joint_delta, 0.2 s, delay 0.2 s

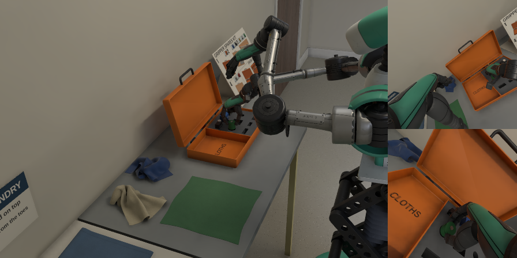R joints 60 44 -66 79 46 -52 35, 627 -236 868, 2 0 -100, 100 8 2, 22, tips 15 27 124, 23 65 125, 6 64 125, -10 43 56, -22 42 51. L joints 89 8 -58 93 46 -110 65, 495 -53 1184, 1 -1 -100, -100 0 -1, 96, tips 15 12 123, 21 -106 124, 4 -106 125, -13 -107 122, -28 -104 102. Torso joints 298. Base. Camera 25 1323 1838, 39 -77 -51, -91 -42 -6

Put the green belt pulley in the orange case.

R494492496488486508502485t501512497i499495499m500492497r500500500l501499500
